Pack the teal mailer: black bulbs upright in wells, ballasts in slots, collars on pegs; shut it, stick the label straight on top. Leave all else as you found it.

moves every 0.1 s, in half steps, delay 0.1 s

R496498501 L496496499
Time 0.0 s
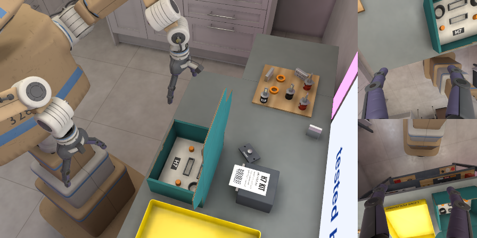C553 R418696357500600500557500582126t500426646i500574647e373612328 L489698432500600500442500418126t500575646i500426647e463616479

R496494501 L496492499
R496484499e509502494 L496482501e508498497
R498470498e512496490 L496468501e510490498
R498456500e511484492 L498456500e510478498
R496448501e510476496 L498448500e507472495
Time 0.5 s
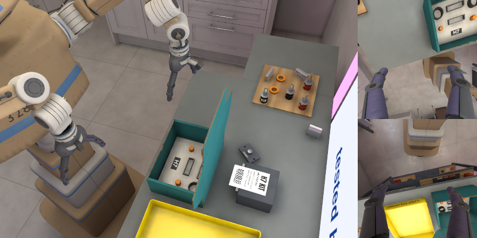C553 R418691357500600500558500582126t500426646i500574647e374611326 L489694432500600500442500418126t500575646i500426647e464615479

R496444501e508470499 L496444499e505468495
R496448501e506468501 L496446499e503464493
R496456501e506470501 L496454501e501462494
R496458499e504468501 L496456499e501460494
R496458499e502464502 L496458499e501460494
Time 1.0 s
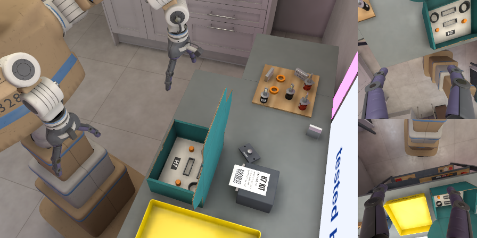C553 R418678357500600500558500582126t500426646i500574647e375603326 L489680432500600500442500418126t500575646i500426647e464606479

R496458499e502462502 L496458501e501460494
R496458501e502462502 L496458501e501460496
R496456501e503458504 L496454499e501458494
R496454501e501456504 L496454499e501458494
R496456499e502458502 L496456499e501458494
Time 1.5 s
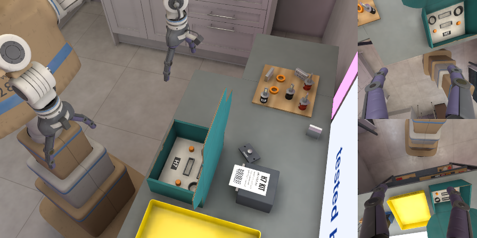C553 R418667357500600500558500582126t500426646i500574647e375592326 L489669432500600500442500418126t500575646i500426647e464594479

R496468499e504466499 L496468501e503464495
R496484501 L496482501
R496494501
hold
hold
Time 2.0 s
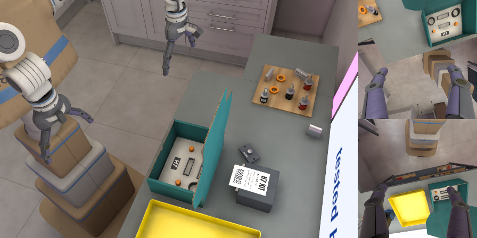C553 R418662357500600500557500582126t500426646i500574647e376585326 L489664432499600500442500418126t500575646i500426647e465587479

R496496499
Lt500499500i500501500
L497510519497484496500t500488500i500512500e500504522
L498534551493460493500e495510566
L498558575486442490500t500489500i500511500e492530597
L501572581484436488500t500493500i500511500
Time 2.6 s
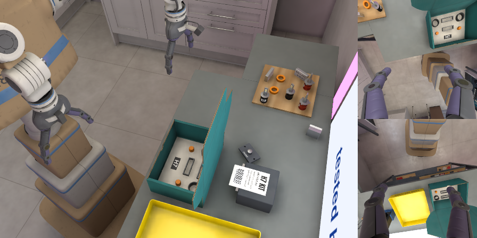C553 R418661357500600500557500582126t500426646i500574647e376585326 L489668437502600498454499411113t500565646i500436647e464588486

L503576581486434488500t500494500i500511500
L503576581488432490500t500495500i500511500
L501570579492430489500t500494500i500511500
L501562577494430491500t500493500i500511500
L496552576501428492500t500492500i500511500e481552542
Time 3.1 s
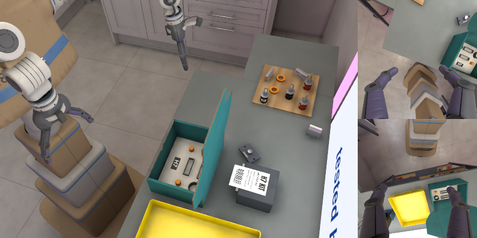C553 R418661357500600500558500582126t500426646i500574647e375585325 L491689459516598492515489402087t500555646i500451647e459605511

L494542576505428491500t500492500i500511500e486536525
L492532574509430492500t500492500i500512500
L490524573513430494500t500492500i500505500
L486520573515428493500t500493500i500505500
L484516576517428493500t500489500
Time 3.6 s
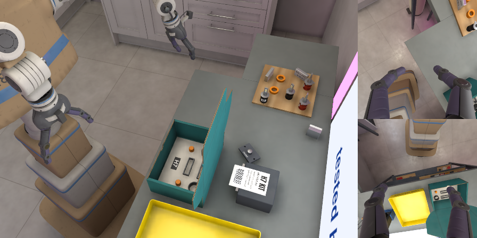C553 R418661357500600500557500582126t500426646i500574647e375585325 L490700480523597510572490431059t500542646i500467647e455614518

L484514576519430495500t500497499i500508498
L486514575522432496500t500488497i500521494e523488468
L488518573520434499500t500495499i500506499e523490468
L489522571518436497500t500487498i500511497e520502472
L492516552512454498500t500502501i500488503e513506482
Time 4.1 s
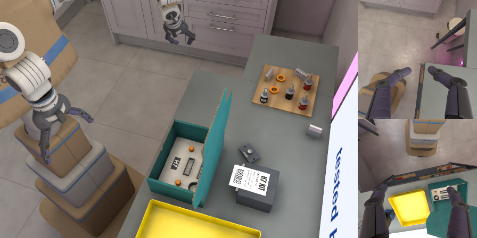C553 R418661357500600500557500582126t500426646i500574647e375585325 L487706501511592538599494487032t500529645i500481644e459613513

L494506523506478499500
hold
Lt500502501
hold
hold
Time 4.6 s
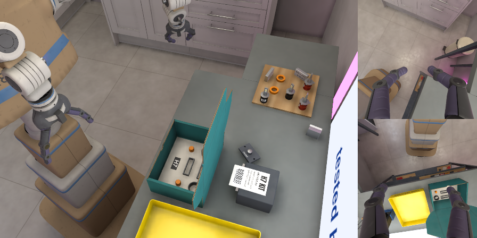C553 R418661357500600500557500582126t500426646i500574647e375585325 L486709508503589545599493508044t500531646i500470647e461614511

hold
L496492499
L494492499
hold
hold
hold
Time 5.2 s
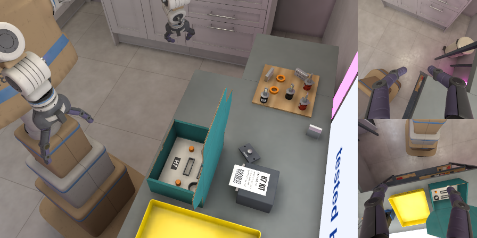C553 R418661357500600500557500582126t500426646i500574647e375585325 L486708508503589545599493508045t500531646i500469647e461614511

B500502498
B498507490
B496514479
B495522468
B494530458
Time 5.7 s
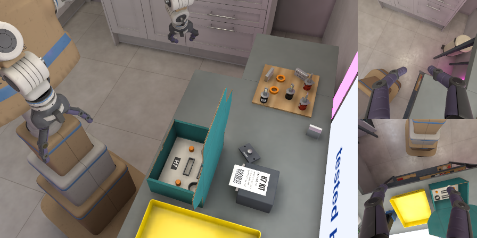C553 R416661358500600500561500579126t500426646i500574647e374585328 L491708506505589545600493504045t500531646i500469647e464614511

B493536449
B491541440
B491546433
B491550430
B490552426
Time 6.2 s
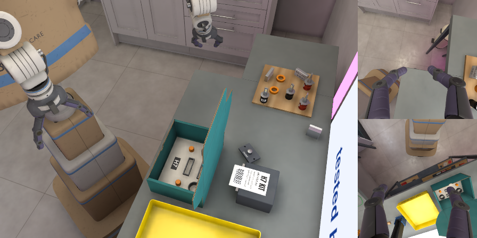C553 R413661366500600500577500564126t500426646i500574647e365585344 L517708495514589542598493482045t500531646i500469647e490614505

B490553424
B490553424
B490552426
B490551427
B491548432
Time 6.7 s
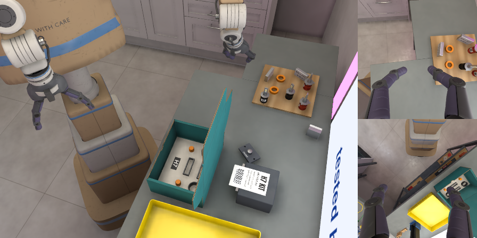C553 R410661377500600500592500540126t500426646i500574647e358585369 L546708471526589537589493455045t500531646i500469647e523614489

B492542440
B492538446
B493531455
B495525465
B497516477
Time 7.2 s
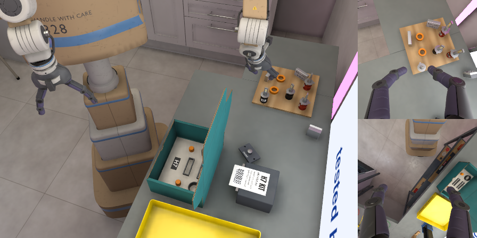C553 R410661386500600500598500521126t500426646i500574647e357585390 L563708450532589531578493438045t500531646i500469647e545614470

B498508488
hold
hold
hold
hold
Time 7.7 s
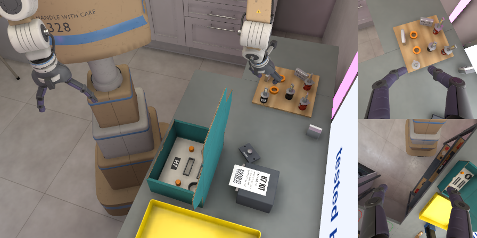C553 R410661387500600500598500518126t500426646i500574647e357585394 L565708446533589530576493436045t500531646i500469647e549614466

L501518504500500502500
L498538502503500506500
L496546501503500508500
L496546503501500506500e497526480
Re504500501 L499544504501500506500e498532488
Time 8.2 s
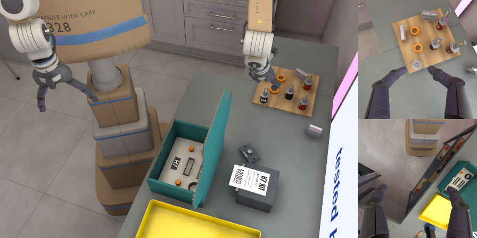C553 R411661387500600500598500518126t500426646i500574647e358585394 L565717447530590532577497436045t500531646i500469647e549616463

L499544506e496534488
L501542508500500502500e496532490
L501538508e497532492
L503536508e495532497
L503536508e495528495
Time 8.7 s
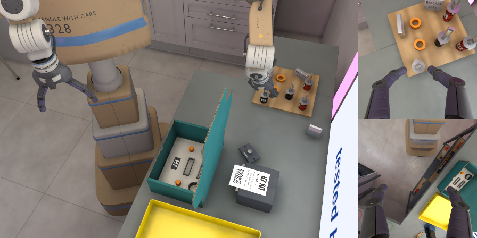C553 R411661387500600500598500518126t500426646i500574647e358585395 L566729448527590533577500436045t500531646i500469647e548625460

L502532510
L501522506
hold
L498500502
hold
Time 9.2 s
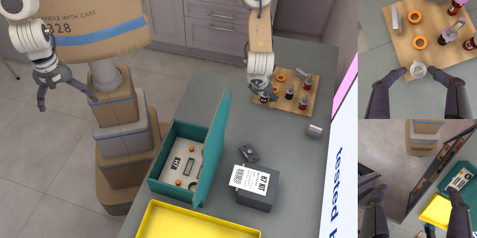C553 R411661387500600500598500518126t500426646i500574647e358585394 L567736449527590533577500436045t500531646i500469647e547630459

hold
R496498503 Lt500495500i500505500
hold
Lt500495500i500505500
Lt500495500i500505500
Lt500495500i500505500
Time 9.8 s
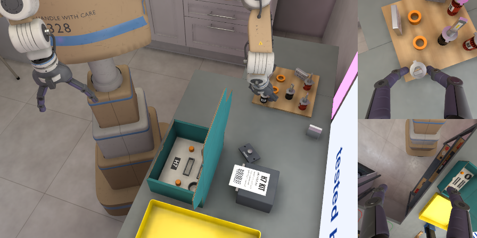C553 R410661387500600500598500518126t500426646i500574647e358585394 L567736449527591533577500436035t500526646i500474647e547630459

Lt500495500i500505500
Lt500494500i500505500
Lt500499500i500501500
Lt500495498i500508497
Lt500490496i500516494
Lt500486494i500520492
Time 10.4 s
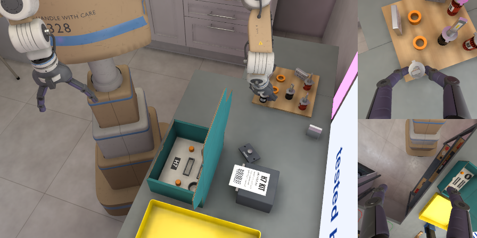C553 R410661387500600500598500518126t500426646i500574647e358585394 L567736449527591533577500436026t500521646i500478647e547630459

Lt500487495
hold
Li500520493
hold
L496492503
L496478503
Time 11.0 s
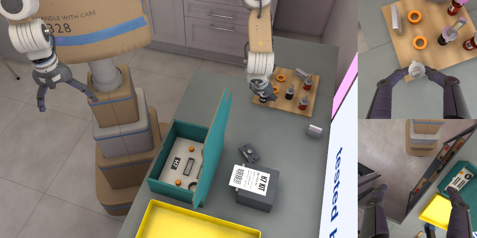C553 R410661387500600500598500518126t500426646i500574647e358585394 L567736449527591533577500436023t500519646i500479646e547630459

L492464501
L467446499500502500500
L441434498502506498500
L415432492502508498500
L400438486502510498500e489474457
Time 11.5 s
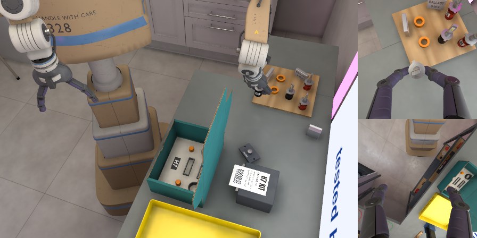C553 R410661387500600500598500518126t500426646i500574647e358585394 L558724448529590532575499434023t500519646i500479646e549625463

L395442479504510497500e477456421
Re506502499 L394444475504512497500e459446399
L395448469504512497500e443446392
L398452460506512497500e422440383
L402454447505514495500e397438381
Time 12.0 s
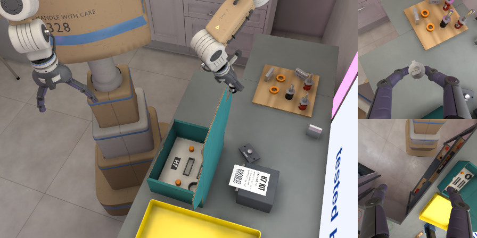C553 R410661387500600500598500518126t500426646i500574647e358585394 L532710441535589529567498426023t500519646i500479646e541614444

L408458436505514495500e390446399
L418468422505516495500e393464418
L430478410506516497500e394474435
L445490400504518497500e393486445
L462502395503518495500
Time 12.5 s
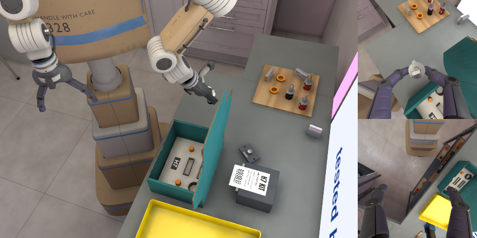C553 R410661387500600500598500518126t500426646i500574647e358585394 L511702420543586527555499417023t500519646i500479646e513602419

L476520392503518495500
L487536399504516497500
L494550416502514498500
L498556440499510496500
L500550465
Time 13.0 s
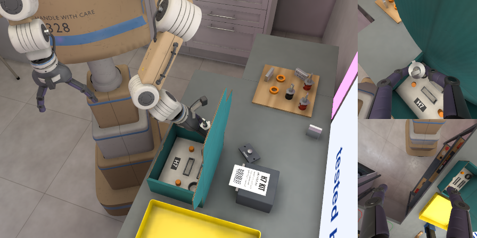C553 R410661387500600500598500518126t500426646i500574647e358585394 L506711394550583525543501410023t500519646i500479646e491611409

L502538486498504498500
L502526498
L502516500498502500500
L500508500
L500502502
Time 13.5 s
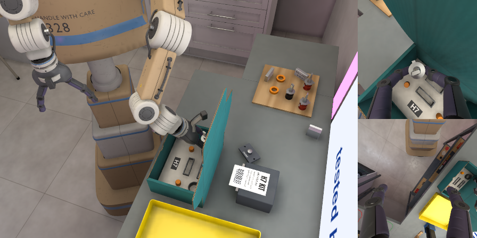C553 R410661387500600500598500518126t500426646i500574647e358585394 L507720390551583523541500409023t500519646i500479646e485622408

L498500502
hold
hold
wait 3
L501496506
hold
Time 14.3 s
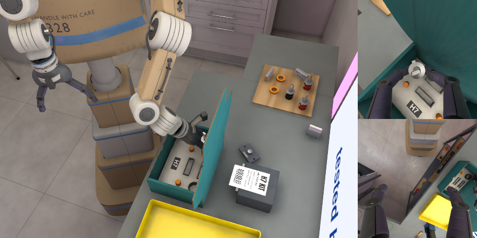C553 R410661387500600500598500518126t500426646i500574647e358585394 L507720389551583523541500409023t500519646i500479646e485622408

hold
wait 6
L499522504502500498500
L499546504
L498548502
L500536502
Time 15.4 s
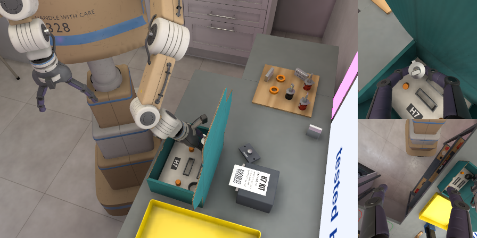C553 R410661387500600500598500518126t500426646i500574647e358585394 L507725390551582524541501409023t500519646i500479646e483628409

L499524504
L499516504
L494508501
L489504498
L494502501498500502500
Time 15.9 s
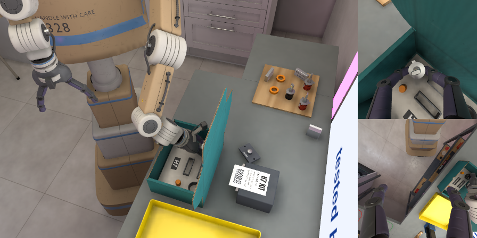C553 R410661387500600500598500518126t500426646i500574647e358585394 L507733390551582523541500409023t500519646i500479646e480636410

L501504504497500507500e523502504
L505506507494500511500e545498501
L507506507494500513500
L507506505494500513500
L505506505494500511500
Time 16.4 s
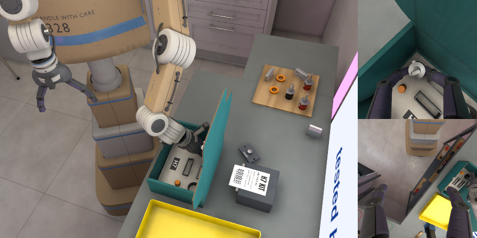C553 R410661387500600500598500518126t500426646i500574647e358585394 L507735390545587521541500409023t500519646i500479646e488636410

hold
hold
L498498502500500502500
hold
hold
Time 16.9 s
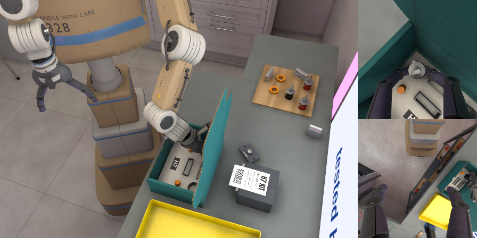C553 R410661387500600500598500518126t500426646i500574647e358585394 L507736390540590519541500409023t500519646i500479646e493634411

Lt500491497i500515495
Lt500497499i500505499
Lt500501500i500499500
Lt500503500i500497500
Lt500504500i500495500
